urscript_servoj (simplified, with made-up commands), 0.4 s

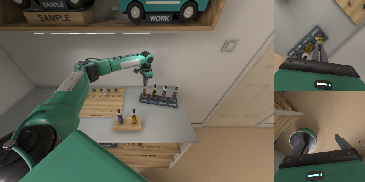R joints 12 78 -16 126 -102 94 -142, 414 -429 145, 0 0 -100, 0 -100 0, 110. L joints 84 40 -86 71 86 -88 -1, 719 317 164, 0 -1 -100, 54 84 -1, 7. Torso joints 657. Base. Head 31 41. Camera 128 42 656, 64 38 -66, 51 -86 0
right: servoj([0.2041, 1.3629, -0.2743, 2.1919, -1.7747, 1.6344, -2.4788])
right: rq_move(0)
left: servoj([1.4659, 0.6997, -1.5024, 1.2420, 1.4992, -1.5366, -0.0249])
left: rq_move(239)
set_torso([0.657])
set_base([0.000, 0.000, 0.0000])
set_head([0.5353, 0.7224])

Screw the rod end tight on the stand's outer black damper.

right: servoj([0.2038, 1.3620, -0.2751, 2.1917, -1.7761, 1.6342, -2.4786])
left: servoj([1.4766, 0.6947, -1.5222, 1.2386, 1.5029, -1.5372, -1.0054])
left: rq_move(255)
set_base([0.000, 0.000, -0.0001])
set_head([0.5324, 0.7227])
